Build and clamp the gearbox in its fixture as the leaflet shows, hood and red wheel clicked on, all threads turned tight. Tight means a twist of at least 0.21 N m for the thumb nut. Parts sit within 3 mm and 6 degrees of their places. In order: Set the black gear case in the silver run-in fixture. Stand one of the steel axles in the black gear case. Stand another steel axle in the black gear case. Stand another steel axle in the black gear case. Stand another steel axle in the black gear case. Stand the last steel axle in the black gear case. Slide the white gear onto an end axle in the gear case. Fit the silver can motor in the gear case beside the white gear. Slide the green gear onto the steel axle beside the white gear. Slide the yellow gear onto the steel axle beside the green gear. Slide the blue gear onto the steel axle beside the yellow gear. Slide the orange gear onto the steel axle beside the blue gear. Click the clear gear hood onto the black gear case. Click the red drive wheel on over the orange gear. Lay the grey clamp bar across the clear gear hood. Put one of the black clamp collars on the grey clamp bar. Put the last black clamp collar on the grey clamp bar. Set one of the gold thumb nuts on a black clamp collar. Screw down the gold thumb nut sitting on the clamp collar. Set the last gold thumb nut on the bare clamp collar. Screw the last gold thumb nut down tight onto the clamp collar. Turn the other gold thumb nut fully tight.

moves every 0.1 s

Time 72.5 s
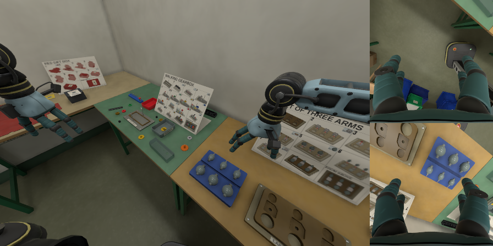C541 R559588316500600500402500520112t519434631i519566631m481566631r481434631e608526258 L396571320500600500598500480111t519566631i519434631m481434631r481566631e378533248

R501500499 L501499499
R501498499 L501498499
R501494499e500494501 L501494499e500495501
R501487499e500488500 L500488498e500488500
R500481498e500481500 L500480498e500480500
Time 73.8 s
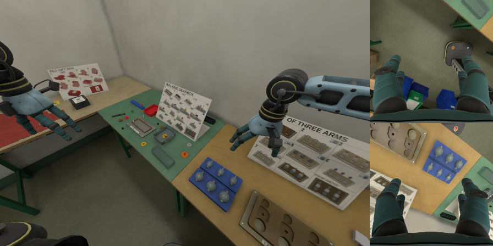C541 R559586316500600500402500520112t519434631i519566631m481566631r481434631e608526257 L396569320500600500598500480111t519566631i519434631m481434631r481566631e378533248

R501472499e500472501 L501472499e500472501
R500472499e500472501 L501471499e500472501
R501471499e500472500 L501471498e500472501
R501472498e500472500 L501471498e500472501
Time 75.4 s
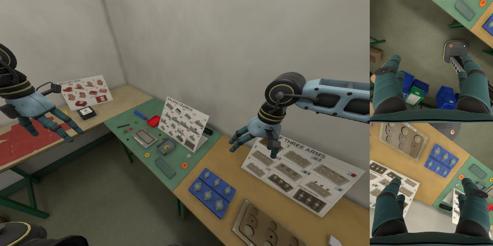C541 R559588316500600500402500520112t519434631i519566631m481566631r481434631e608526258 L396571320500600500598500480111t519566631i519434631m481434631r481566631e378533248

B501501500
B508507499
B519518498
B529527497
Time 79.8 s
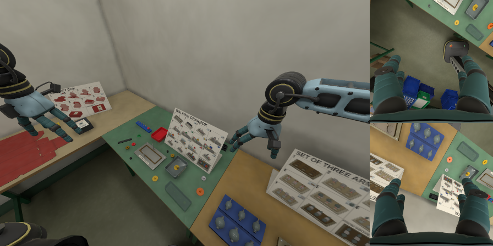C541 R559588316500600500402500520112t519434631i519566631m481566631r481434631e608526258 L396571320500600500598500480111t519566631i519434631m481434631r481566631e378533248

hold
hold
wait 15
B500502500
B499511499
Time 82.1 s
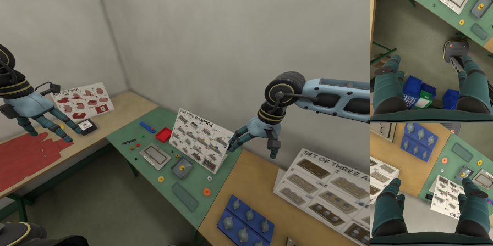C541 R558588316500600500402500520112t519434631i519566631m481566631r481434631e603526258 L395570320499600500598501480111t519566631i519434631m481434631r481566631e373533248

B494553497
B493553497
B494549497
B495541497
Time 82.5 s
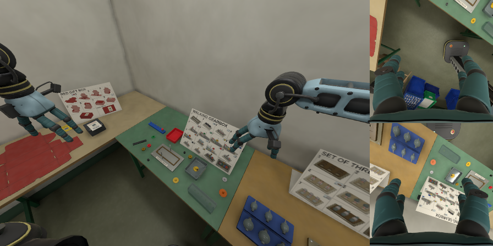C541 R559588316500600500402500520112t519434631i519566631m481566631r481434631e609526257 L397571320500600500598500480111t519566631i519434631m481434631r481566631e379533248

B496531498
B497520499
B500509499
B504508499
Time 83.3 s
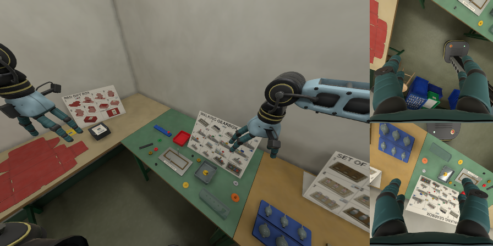C541 R558588317500600500402500520112t519434631i519566631m481566631r481434631e605526259 L396570321499600500598501480111t519566631i519434631m481434631r481566631e376533249

B532550496
B534552495
B535553495
B534551495
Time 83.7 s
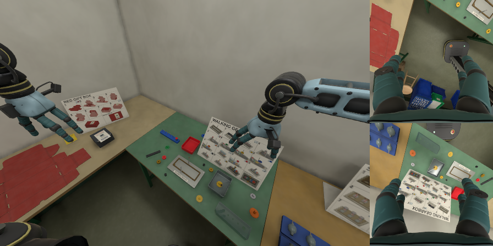C541 R559588316500600500402500520112t519434631i519566631m481566631r481434631e608526258 L396571320500600500598500480111t519566631i519434631m481434631r481566631e379533248

B531546495
B526540496
B521532497
B515523498
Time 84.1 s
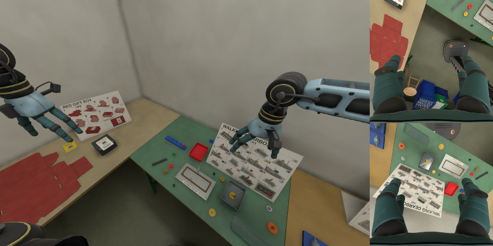C541 R559588315500600500402501520112t519434631i519566631m481566631r481434631e610526256 L397571320500600500598500480111t519566631i519434631m481434631r481566631e379533246

B508512499
B504503500
B509499500
B518498499
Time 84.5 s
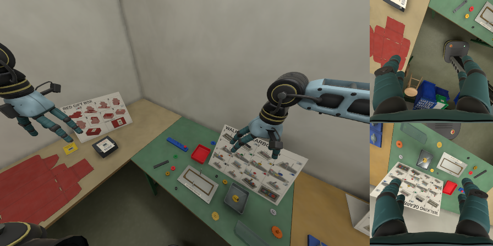C541 R560588316500600500402500520112t519434631i519566631m481566631r481434631e610526258 L397571320500600500598500480111t519566631i519434631m481434631r481566631e379533248

B527498499
B535498499
B543498498
B548497498
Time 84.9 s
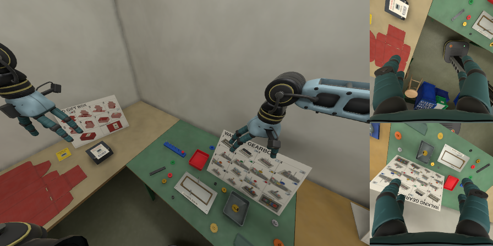C541 R559588317500600500402500520112t519434631i519566631m481566631r481434631e608526258 L396571321500600500598500480111t519566631i519434631m481434631r481566631e379533248

B552497498
B554497497
B555497497
B554497498
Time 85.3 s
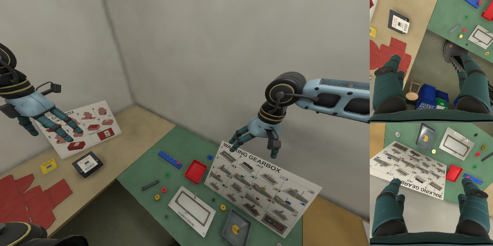C541 R559588316500600500402500520112t519434631i519566631m481566631r481434631e609526261 L396571320500600500598500480111t519566631i519434631m481434631r481566631e379533251

B552497498
B548497498
B542497498
B535498498
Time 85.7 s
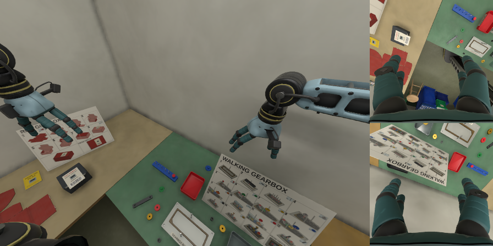C541 R559588316500600500402500520112t519434631i519566631m481566631r481434631e608526256 L396571320500600500598500480111t519566631i519434631m481434631r481566631e378533246

B528499499
B519499499
B509499500
hold
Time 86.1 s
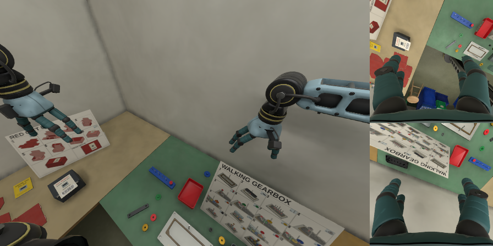C541 R559588315500600499402500520112t519434631i519566631m481566631r481434631e608526256 L396571319500600500598500480111t519566631i519434631m481434631r481566631e378532245

hold
hold
hold
hold
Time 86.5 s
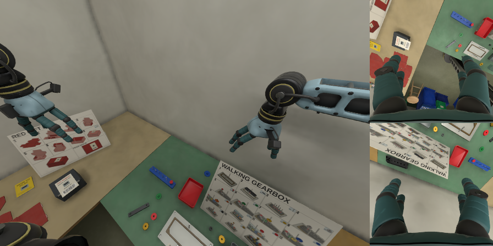C541 R559588316500600500402500520112t519434631i519566631m481566631r481434631e608526258 L396571320500600500598500480111t519566631i519434631m481434631r481566631e378533248

hold
hold
hold
hold
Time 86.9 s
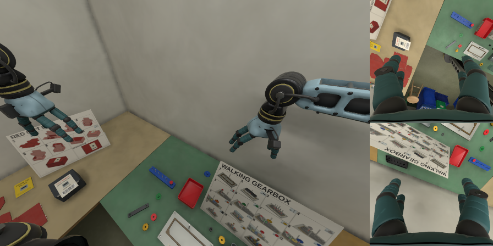C541 R559588316500600500402500520112t519434631i519566631m481566631r481434631e608526257 L396571320500600500598500480111t519566631i519434631m481434631r481566631e378533247

hold
hold
hold
hold
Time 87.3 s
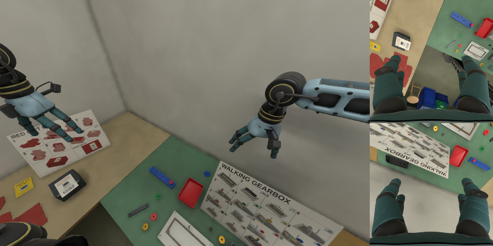C541 R559588316500600500402500520112t519434631i519566631m481566631r481434631e608526258 L396571320500600500598500480111t519566631i519434631m481434631r481566631e378533248

hold
hold
hold
hold
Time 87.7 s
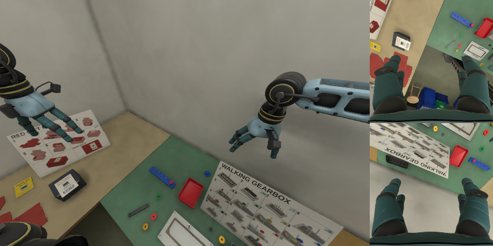C541 R559588316500600500402500520112t519434631i519566631m481566631r481434631e608526258 L396571320500600500598500480111t519566631i519434631m481434631r481566631e378533248

R502499498
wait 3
R501500498
hold
hold
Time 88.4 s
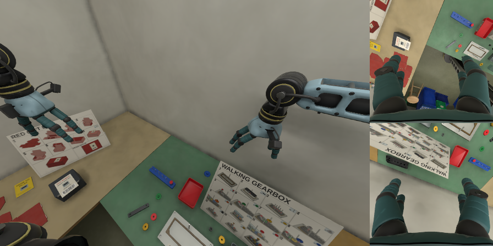C541 R559588316500600500402500520112t519434631i519566631m481566631r481434631e608526257 L396571320500600500598500480111t519566631i519434631m481434631r481566631e378533248

R505504499500498500500t500512500i500488500m500488500r500512500 L502502499t500488500i500512500m500512500r500488500
R511510500500495500500 L504506500
R522520502500490500500t500511500i500489500m500489500r500511500 L507512502500499500500t500489500i500511500m500511500r500489500
R531529503500486500500t500510499i500490499m500490499r500510499 L510518503499498500500t500489499i500511499m500511499r500489499
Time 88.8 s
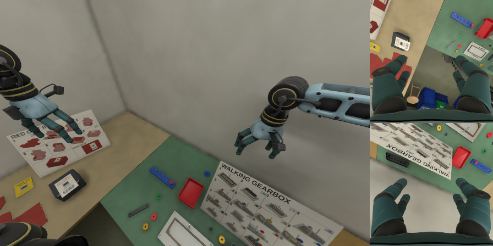C541 R562591316500600500401500516092t519446631i519555632m481555632r481445632e610528257 L397573321500600500598500480092t519554631i519445631m481445631r481555631e378533248

R540538505500482500500t500511500i500490500m500490500r500510500 L514525506t500489500i500511500m500511500r500489500
R545543505501479500500t500510500i500489500m500489500r500511500 L518531507499498500500t500489500i500511500m500511500r500489500
R548546504501477500500t500504500i500493500m500493500r500507500 L519536508499497500500t500488500i500512500m500512500r500488500
R549546503501477500500t500515499i500476498m500476498r500524498 L520538509499497500500t500488500i500511500m500511500r500489500
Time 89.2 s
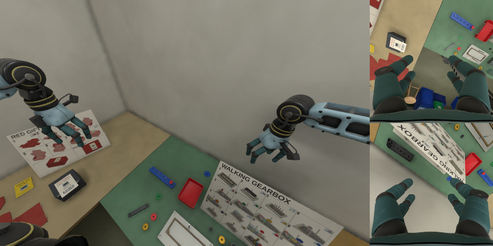C541 R575604318500600500400500494070t519457631i519543631m481543631r481457631e615536254 L402582323500600498599500483066t519540631i519458631m481458631r481542631e377536252

R549547500500477499500t500504500i500495500m500495500r500505500 L521540509499497500500t500488500i500511500m500511500r500489500
R548547497500477499500t500499500i500502500m500502500r500498500 L521541509499497500500t500488500i500512500m500512500r500488500
R548548494501476499500t500494500 L521541509499496500500t500488500i500512500m500512500r500488500
R548548491501476500500 L521540510499496500500t500488500i500512500m500512500r500488500
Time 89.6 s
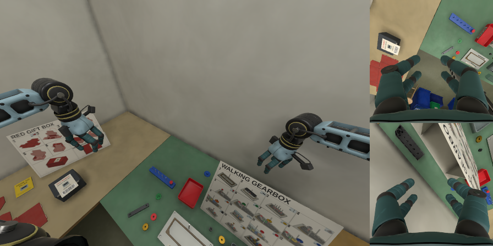C541 R593621318500600500407500464063t519460631i519539631m481539631r481461631e619544250 L409597327500600496599500487034t519523631i519473631m481473631r481527631e377544259

R548548487501476500500 L521540510499497500500t500495500i500513500m500513500r500487500
R547548483501476499500 L520541510499497500500t500494500i500506500m500506500r500494500
R546548480501477499500 L520541509499497500500i500506500m500506500r500494500
R545547476501477499500e509524481 L521541509499497501500t500496499i500505498m500505498r500495498
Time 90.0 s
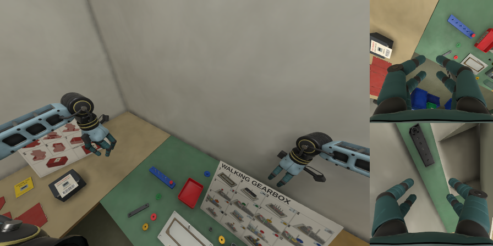C541 R608637313500600500419500441065t519459631i519540631m481540631r481460631e622551245 L416611331500600494600500491017t519516631i519482631m481482631r481518631e378559266

R543547475500478500500e507524482 L521541509499497501500t500490496i500515494m500515494r500485494e509537514
R541547474500479500500 L521541510499497501500t500499500i500502500m500502500r500498500e516542518
R537548476500481499500 L521540510499497500500t500502501
R533549478501483499500 L521541510499497500500
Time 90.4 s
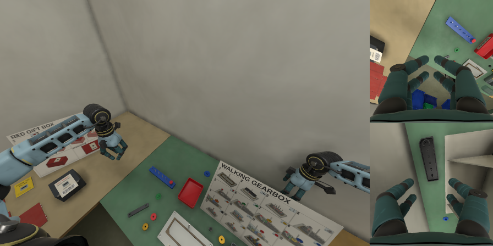C541 R619651306499600499433499425065t519459631i519541631m481540631r481460631e624558240 L421622334499600493600500494009t519513630i519488630m481488630r481512630e382573272

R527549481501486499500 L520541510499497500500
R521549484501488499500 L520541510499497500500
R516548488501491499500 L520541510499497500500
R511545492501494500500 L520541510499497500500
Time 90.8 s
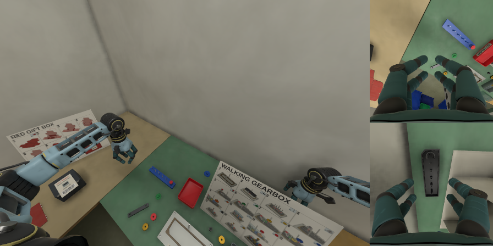C541 R628669300500600500446500416065t519459631i519541631m481540631r481460631e623564241 L429638338500600490600500498013t519515631i519485631m481485631r481515631e389583277

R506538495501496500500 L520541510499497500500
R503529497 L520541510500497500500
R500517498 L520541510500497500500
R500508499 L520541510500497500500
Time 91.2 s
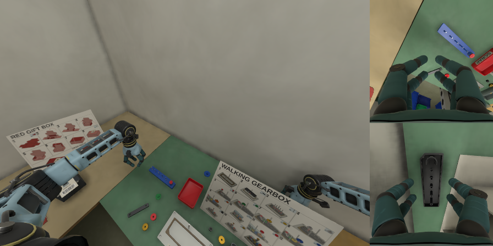C541 R629678299499600500448500414065t519459631i519541631m481541631r481460631e621569245 L435651341500599489600500501013t519515631i519485631m481485631r481515631e396591281

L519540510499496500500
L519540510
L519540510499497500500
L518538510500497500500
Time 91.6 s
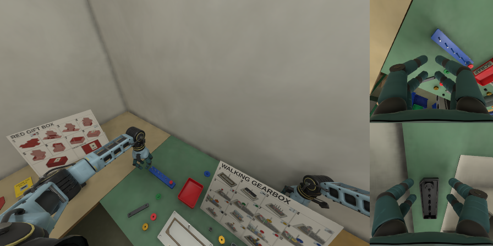C541 R629679300500600500448500415065t519459631i519541631m481541631r481460631e620570245 L442664345501599486600500505013t519515631i519485631m481485631r481515631e405596285

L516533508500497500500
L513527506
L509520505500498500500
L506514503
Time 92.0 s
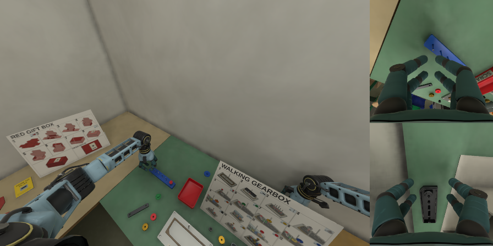C541 R629679299500600500448500415065t519459631i519541631m481541631r481460631e620570245 L446673347501599486600500507013t519515631i519485631m481485631r481515631e413600288

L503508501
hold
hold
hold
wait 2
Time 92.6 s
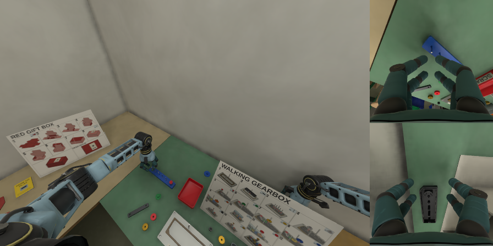C541 R629679300500600500448500415065t519459631i519541631m481541631r481460631e620570245 L447675348501599486600500508013t519515631i519485631m481485631r481515631e415600288

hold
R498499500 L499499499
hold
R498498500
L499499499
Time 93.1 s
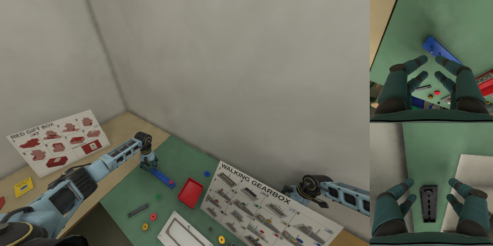C541 R628678300500600500448500415065t519459631i519541631m481541631r481460631e620570245 L447675348501599486600500508013t519515631i519485631m481485631r481515631e415600288

hold
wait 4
R495496502
R490494506
R478494514
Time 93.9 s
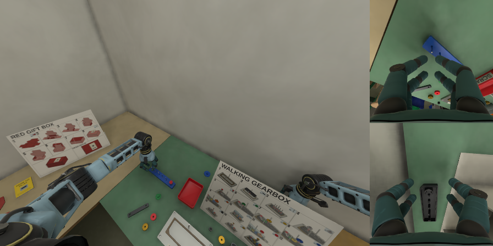C541 R628678300500600500448500415065t519459631i519541631m481541631r481460631e620569245 L447675348501599486600500508013t519515631i519485631m481485631r481515631e414600288

R467497522
R459501528e484502531
R458503530500500499500e481505533
R464503525
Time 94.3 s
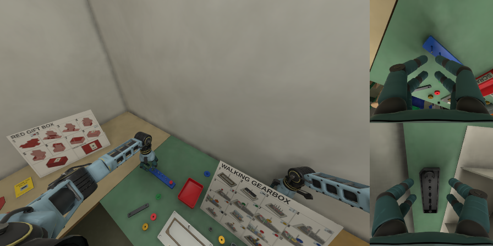C541 R618678308500600500448500415065t519459631i519541631m481541631r481460631e616570253 L447675348501599486600500508013t519515631i519485631m481485631r481515631e415600288

R473502518
R484501510
hold
hold
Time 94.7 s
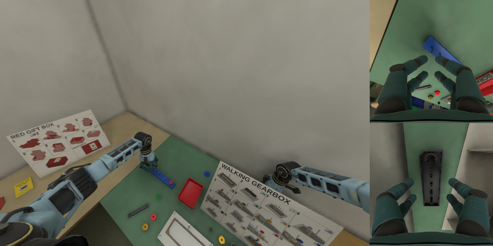C541 R610679313501600500448500415065t519459631i519541631m481541631r481460631e614571257 L447675347501599486600500508013t519515631i519485631m481485631r481515631e415600288

hold
hold
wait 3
R500504498
R501509498
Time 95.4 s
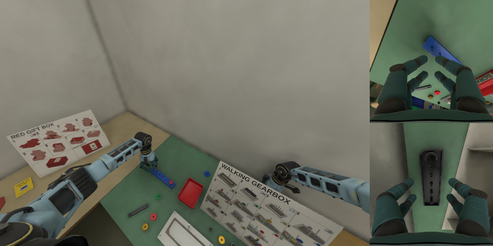C541 R610679314500600500448500415065t519459631i519541631m481541631r481460631e613571258 L447675347501599486600500508013t519515631i519485631m481485631r481515631e415600288

R501516498
R501521498500501501500
R500521498
R500520498
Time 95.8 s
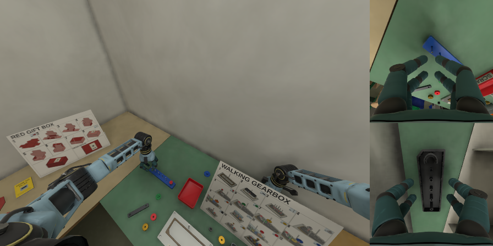C541 R610685313500600500447500415065t519459631i519541631m481541631r481460631e611576259 L447675347501599486600500508013t519515631i519485631m481485631r481515631e415600288

R499517499
R499514499
R499509499
R500504499500500499500
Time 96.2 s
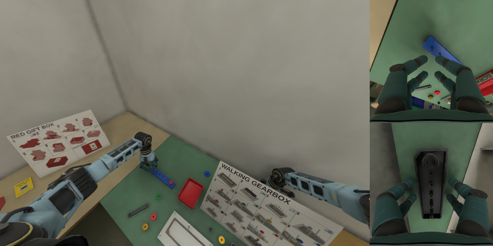C541 R610690313499600500447499415065t519459631i519541631m481541631r481460631e608580260 L447675347501599486600500508013t519515631i519485631m481485631r481515631e415600288

R500501499
hold
hold
Rt500506500i500495500m500495500r500505500
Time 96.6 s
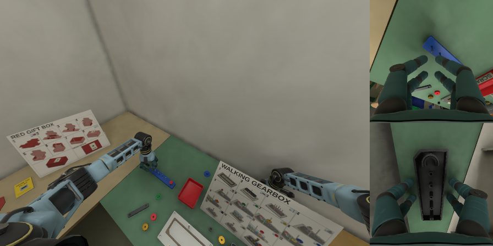C541 R610691313500600500447500415065t519459631i519540631m481540631r481460631e608580260 L447675347501599486600500508013t519515631i519485631m481485631r481515631e415600288

Rt500503500i500496500m500496500r500504500
Rt500514499i500479497m500479497r500521497
Rt500505500i500495500m500495500r500505500
Rt500501500i500501500m500501500r500500499
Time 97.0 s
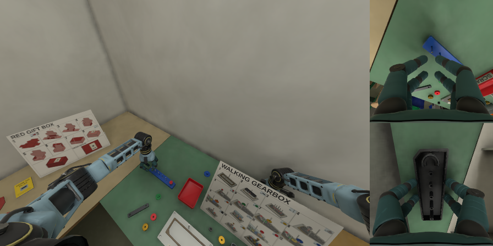C541 R610691313500600500447500415052t519466631i519534631m481534631r481466631e608580260 L447675347501599486600500508013t519515631i519485631m481485631r481515631e415600288

Rt500511498i500483496m500483496r500518496
Rt500522494i500466489m500466489r500534489
Rt500531490i500453479m500453479r500546480
Rt500528491i500456481m500456481r500543482
Rt500525492i500460484m500460484r500539484
Rt500523493i500463486m500463486r500536486
Rt500522495i500465488m500465488r500534488
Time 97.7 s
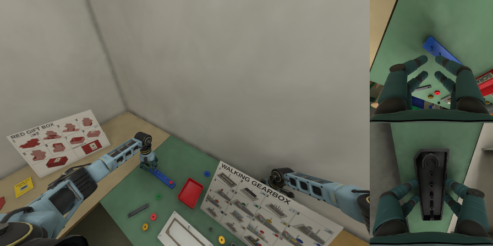C541 R610691313500600500447500415049t519468630i519532631m481533631r481468631e608580260 L447675347501599486600500508013t519515631i519485631m481485631r481515631e415600288

Rt500521495i500466489m500466489r500533489
Rt500520495i500467489m500467489r500532489
Ri500468489r500531490
Rt500519495i500468490m500468490
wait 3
R500491499
R500483499
R500472499
R500462499
